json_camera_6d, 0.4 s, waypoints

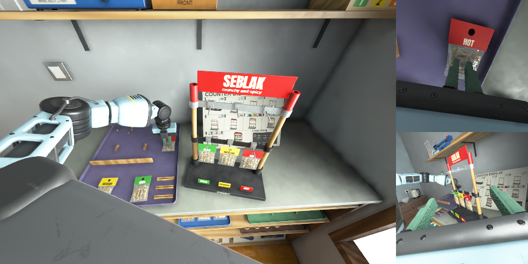R 458 153 265, -70 -60 39, 70 -47 53, 101. L -162 59 759, 1 74 67, 100 -4 4, 12. Base. Head 21 42. Camera 584, 0 -74 -67
{"right": {"position": [0.458, 0.153, 0.265], "rotation": [0.136, -0.646, -0.751, 0.702, -0.472, 0.533], "gripper": 0.101}, "left": {"position": [-0.162, 0.059, 0.759], "rotation": [-0.057, -0.669, 0.741, 0.998, -0.044, 0.037], "gripper": 0.012}, "base": [0.000, 0.000, 0.000], "head": [0.362, 0.734]}

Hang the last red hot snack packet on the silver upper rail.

{"right": {"position": [0.458, 0.153, 0.265], "rotation": [0.135, -0.646, -0.751, 0.702, -0.473, 0.533], "gripper": 0.101}, "left": {"position": [-0.174, 0.057, 0.757], "rotation": [-0.058, -0.662, 0.747, 0.998, -0.043, 0.039], "gripper": 0.043}, "base": [0.000, 0.000, 0.000], "head": [0.363, 0.734]}
